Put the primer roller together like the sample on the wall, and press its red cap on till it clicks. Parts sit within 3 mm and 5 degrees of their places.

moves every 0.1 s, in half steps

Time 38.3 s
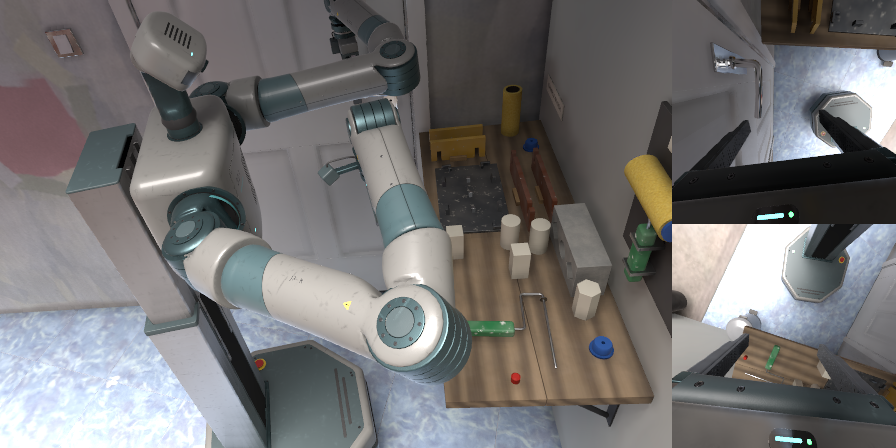C540 R496668430500600500489500599128e500621348 L484685612500600500511500401128e511632534

R498502501 L498502501
B501498496
B502493484
B503486468
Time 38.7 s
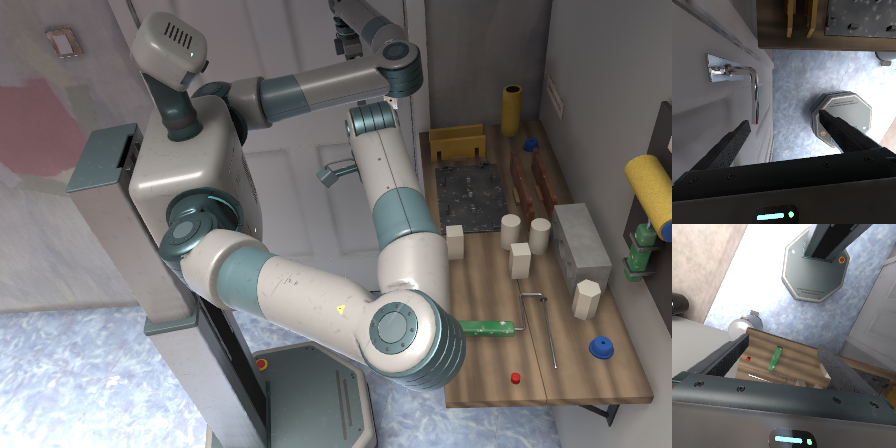C540 R495668426500600499492501600128e499621345 L489686609500600499508499400128e513632530

B504480453
B505475442
B506472435
R496500499 B506470431
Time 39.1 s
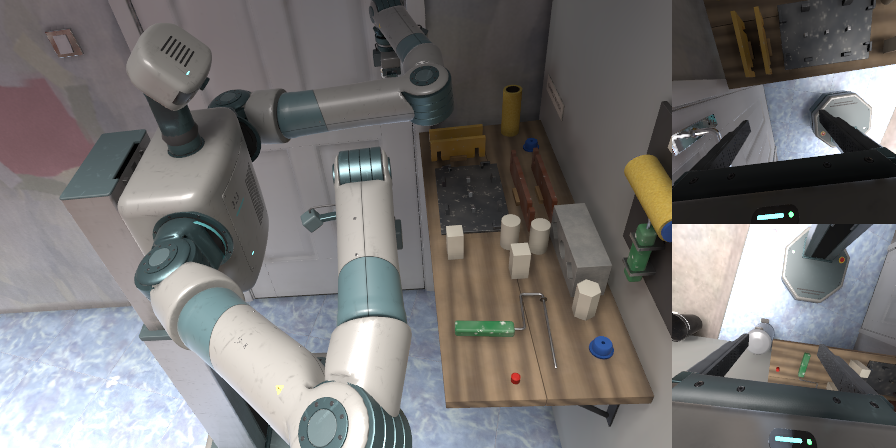C540 R489668397500600500510500600128e479621320 L516685577500600500490500400128e524632500

B506470431
B506472435
B505476442
B504481454
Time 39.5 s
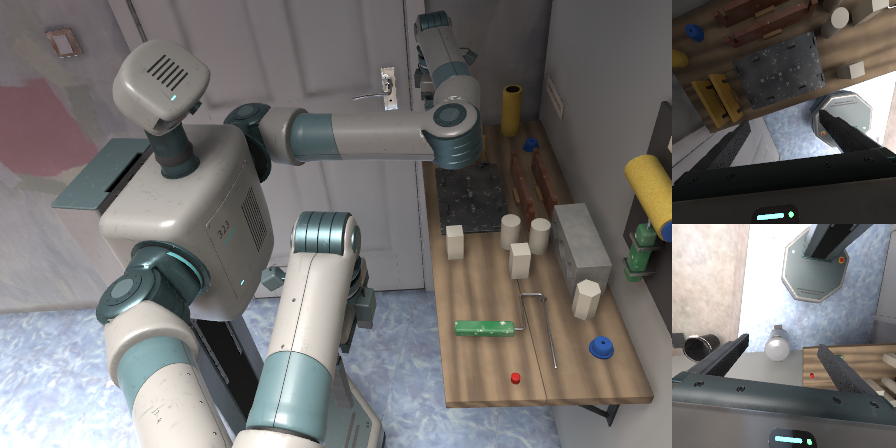C540 R476668368500600500528500596128e451621294 L536685541500600501472500404128e530632462

B503487468
B502493484
hold
L500504506
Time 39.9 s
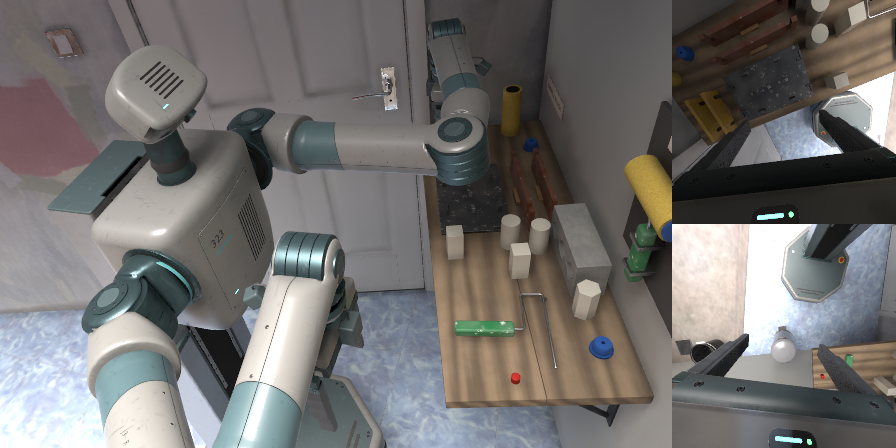C540 R473668363500600500532500595128e442621287 L540685533500600500468500405128e531632450

hold
hold
hold
hold
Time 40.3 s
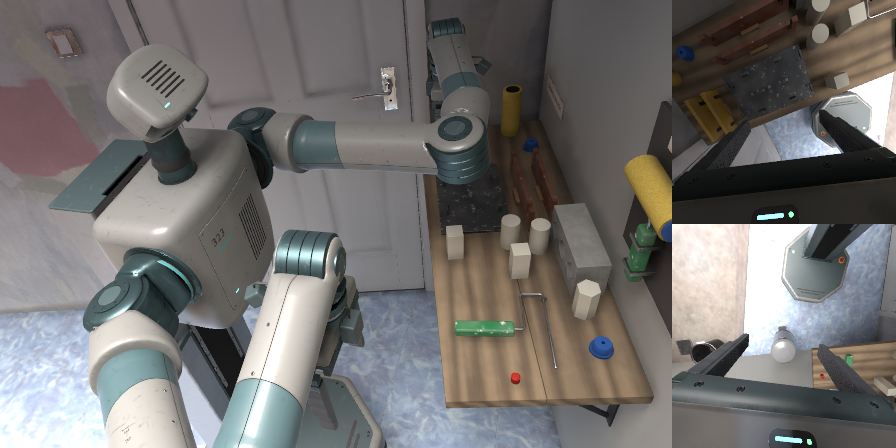C540 R473668363500600500532500595128e442621287 L540685533500600500468500405128e531632450

hold
hold
L499502503
L501502504501498497500
L507502508501496496500
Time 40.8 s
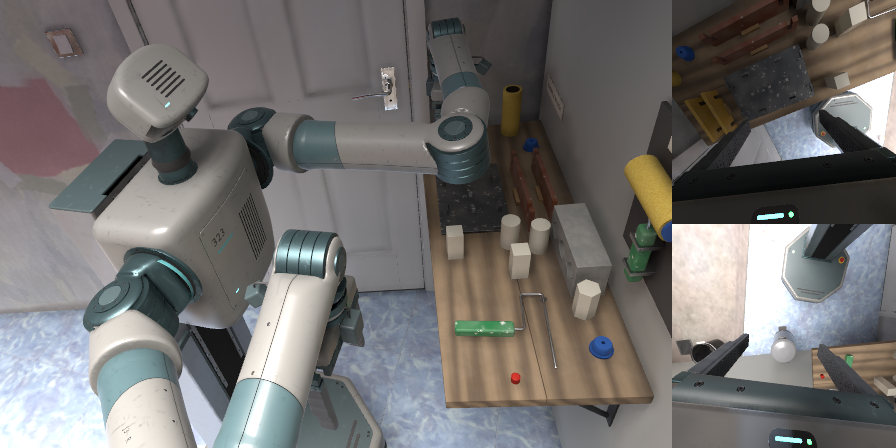C540 R473668363500600500532500595128e442621287 L540685533500600500468500405128e531632450

L513502515502492493500e504510507
L519502521503488491500e507514515
L528502529505484488500e509526514
L534500535505480484500e510528520
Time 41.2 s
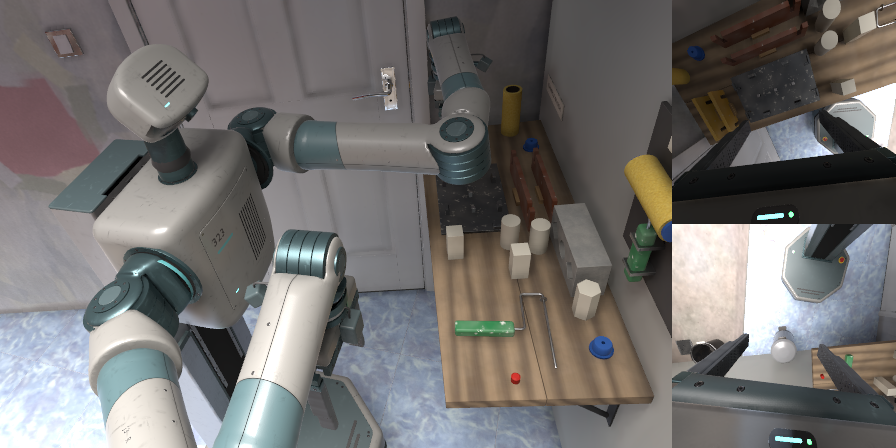C540 R473668363500600500532500595128e442621287 L543685536504600502474503404128e532634452

L540498542507478481500e511528522
L546496546508476479500e512534526
L552492553509472474500e512540532
L558490559508470470500e513544536
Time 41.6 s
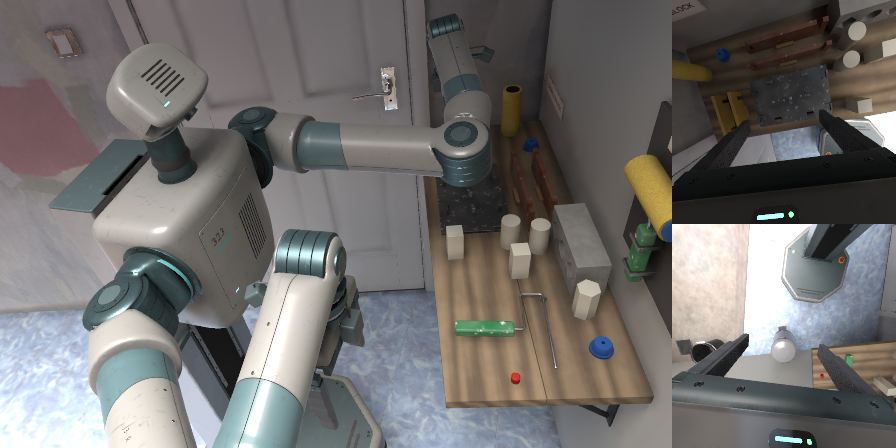C540 R473668363500600500532500595128e442621287 L551684543515599507487509401128e534639456

L564484564509470468500e512550540
L567478567508468464500e512550540
L571474568507468462500e511554543
L574468569506468458500e510560547
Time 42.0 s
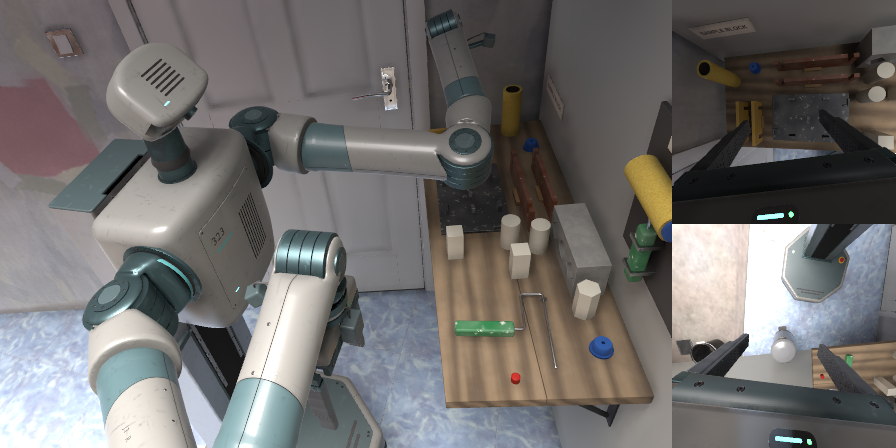C540 R473668363500600500532500595128e442621287 L560682552528595515505514401128e536647463

L578460568505470456500e508564554
L578452568505472455500e506568559
L578448564502476453500e503570564
L580442555500478452500e500572567
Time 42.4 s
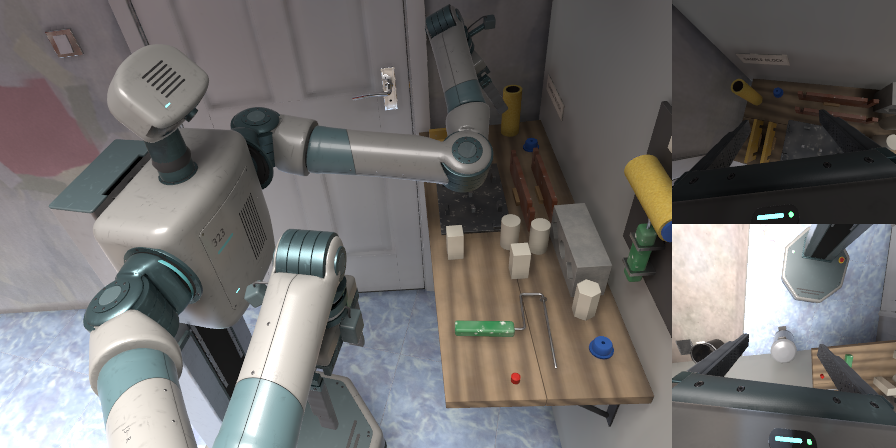C540 R473668363500600500532500595128e442621287 L574674564548584524527512404128e537657473

L581440544498482453500e496574568
L580436534495486451500e493574571
L578436522493492452500e489574573
L576438508490498455500e484574578
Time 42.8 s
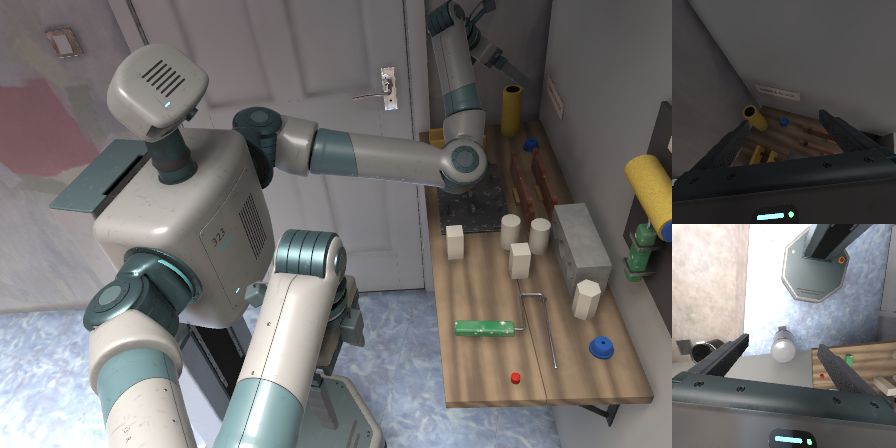C540 R473668363500600500532500595128e442621287 L586665570564572528537504407128e537669485

L575442491487504458500e481572581
L572450476482508462500e476572585
L567458458479514467500e472570586
L560470444475518472500e468566587
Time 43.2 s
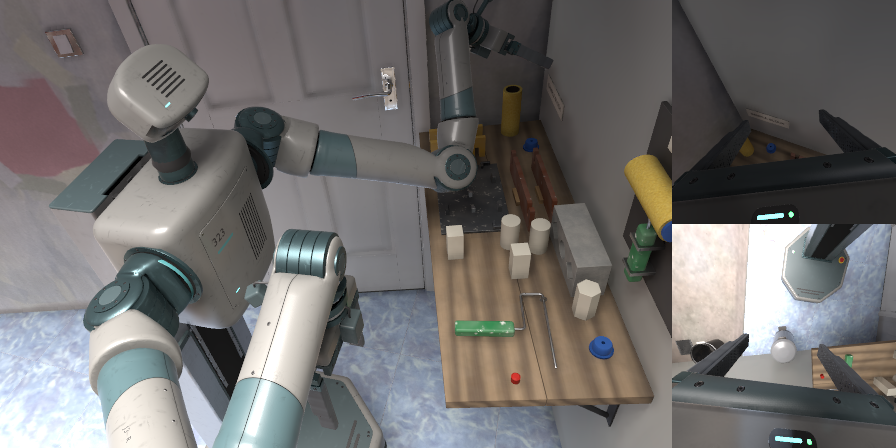C540 R473668363500600500532500595128e442621287 L600655568580557521534486407128e533680498

L551484428473522479500e464562587
L541500416469524487500e460560588
L530518415469526493500e453558592
L516542436469524501500e444558603
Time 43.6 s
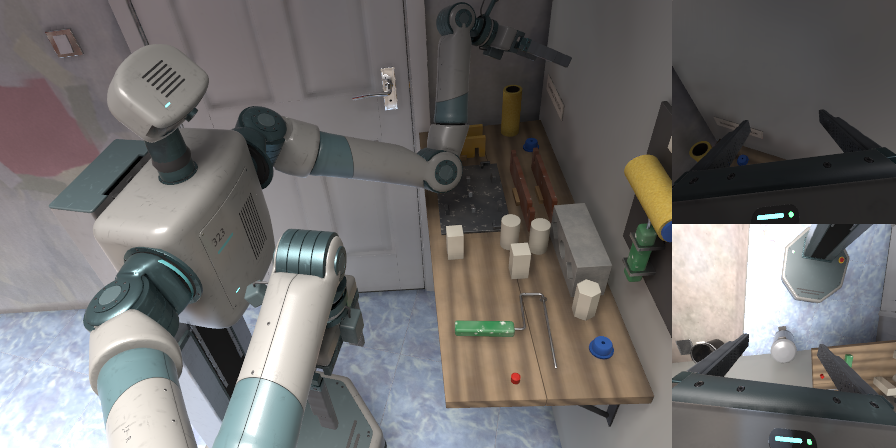C540 R473668363500600500532500595128e442621287 L608654555586551503522469407128e527690512

L500562481476518505500e432560618
L487574525483512505500e422556625
L477574553487508506500e414548627
L470566564489504505500e411536626
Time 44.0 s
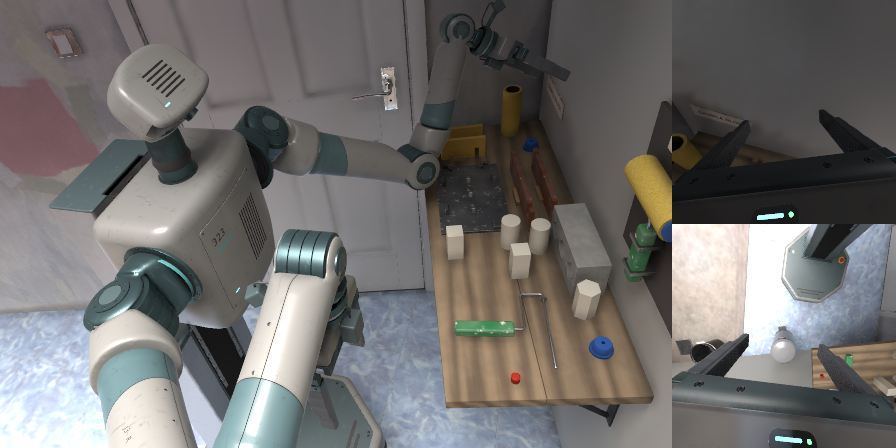C540 R473668363500600500532500595128e442621287 L607664556584553491516459410128e516699531

L467558563489504505500e410524622
L465550555487504506500e413512617
L466544544487504506500e415502610
L469540528490508507500e418494601
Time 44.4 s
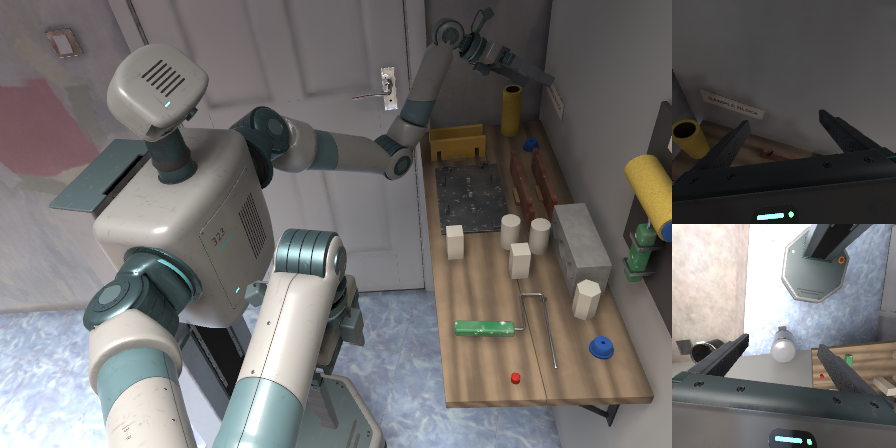C540 R473668364500600500532500595128e442621287 L603673565582556485516454413128e501703551

L473542508492512509500e424486591
L477544493494516508500e429480583
L478546482495518510500e435478575
L476546478493518511500e440474569
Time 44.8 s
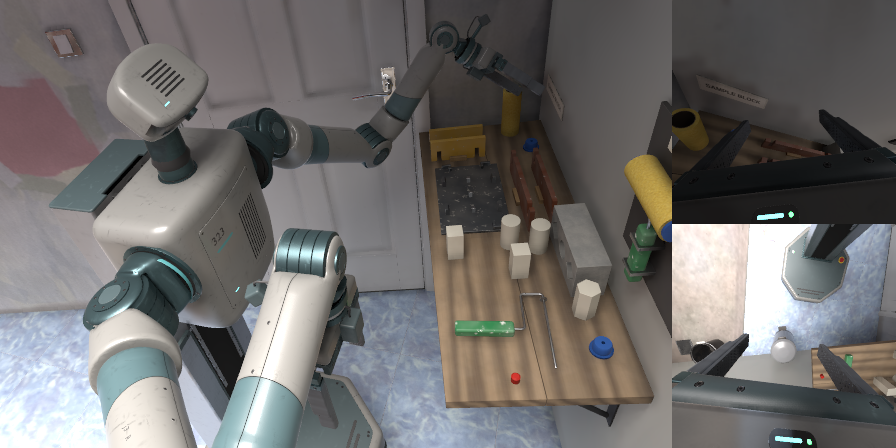C540 R473668364500600500532500595128e442621287 L599680565578559477511451413128e489701564

L476544476491518511500e446470563
L474540477491516511500e451468557
L474538479491514511500e455466552
L474536479491512511500e462466545
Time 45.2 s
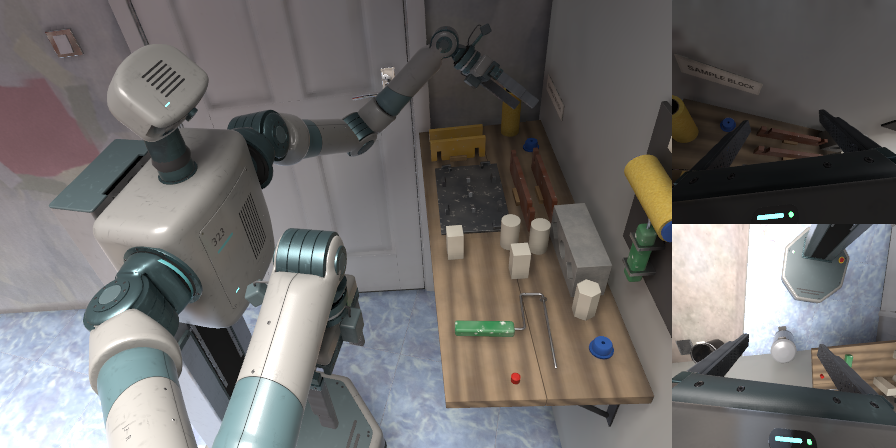C540 R473668364500600500532500595128e442621287 L595687562571562468507448415128e480696574

L476532482489510512500e466466540
L478530482489508512500e471466536
L478528484491506511500e476468531
L481524487492506509500e479470527
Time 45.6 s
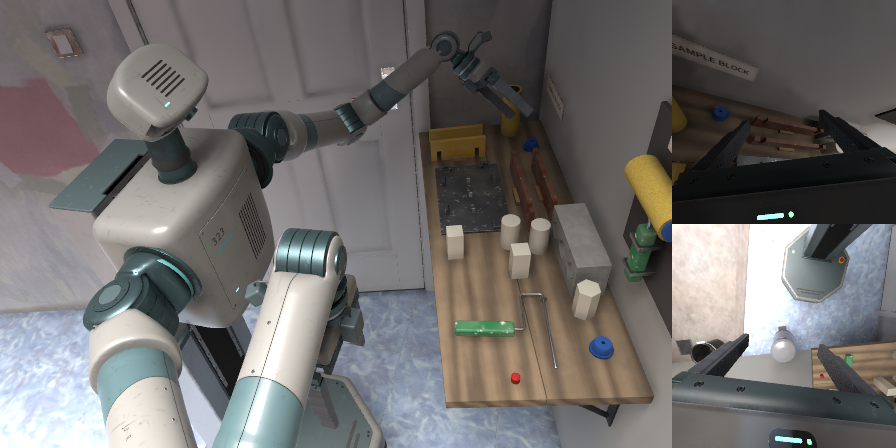C540 R473668364500600500532500595128e442621287 L592692559565565461506444418128e475692580

L484520488492504509500e484474522
L484516490494504506500e487476519
L487512492495502506500e492480515
L489510493497502505500e493482513
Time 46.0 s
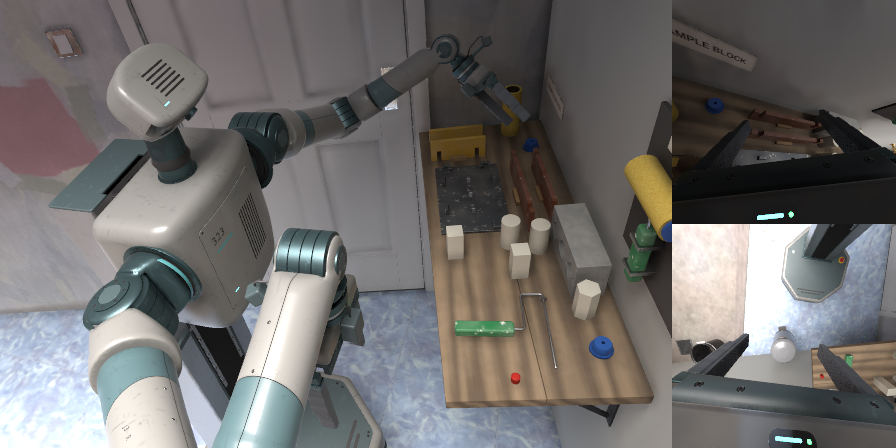C540 R473668364500600500532500595128e442621287 L590694558562566457507441420128e472688583

L492506494497502503500e498488507
hold
hold
hold
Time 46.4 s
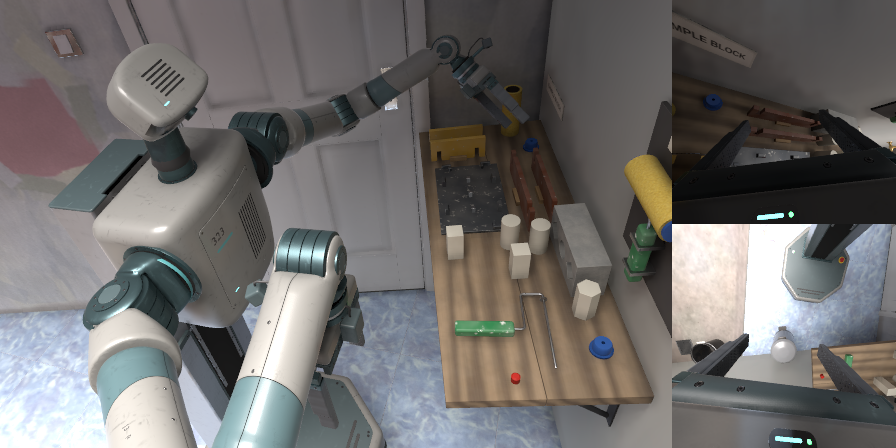C540 R473668364500600500532500595128e442621287 L590696557560566456507440420128e471687584

hold
hold
hold
L495500497
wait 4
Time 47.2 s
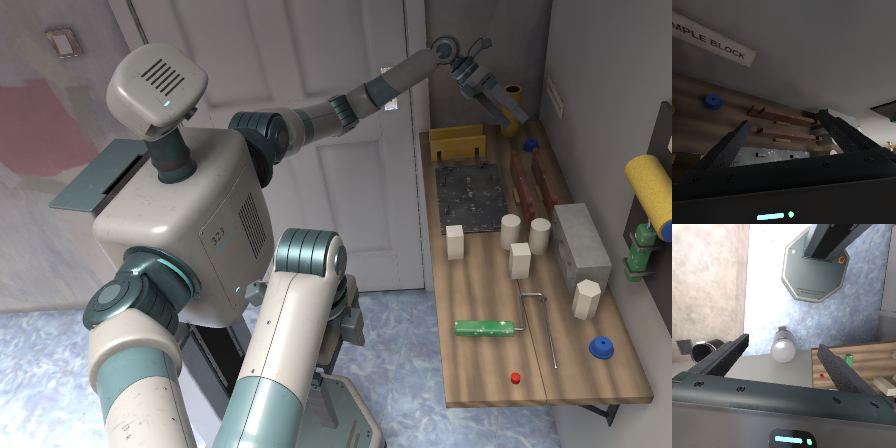C540 R473668364500600500532500595128e442621287 L589696557561566456507440420128e471687584

R524514509504512501460
R553528521509524503460
R582542533514534504460
R598550539516540505460
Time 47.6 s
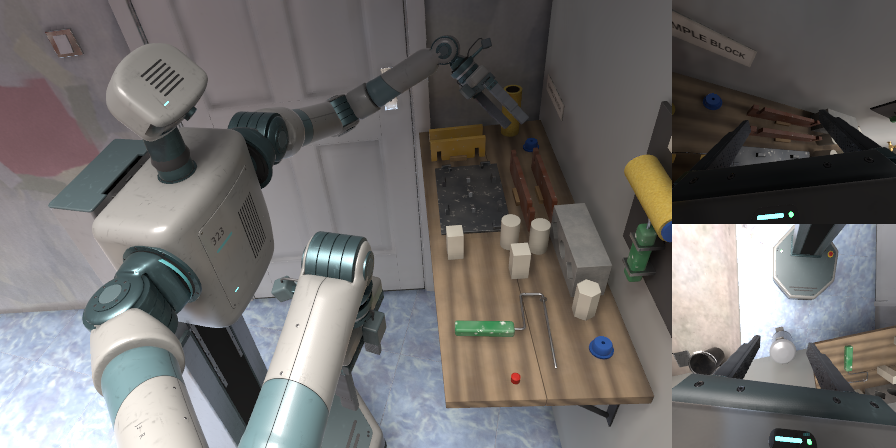C540 R482672367498600505544496590072e446624289 L589696557560566456507440420128e471687584

R605554543516544505468 L497498499
R608554544516546505500e555538529
R610554543518548505500e551538530
R612554543518548503500e550534533
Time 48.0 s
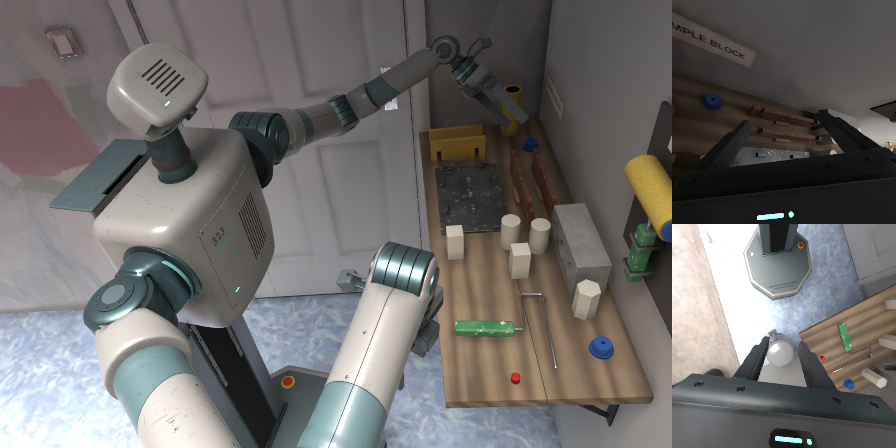C540 R499680374496599515565491575054e455631294 L589695557561566456507440420128e471687584

R612554543518548503500
R614554544518546503500
R614554544518546503500
R614554544518548503500
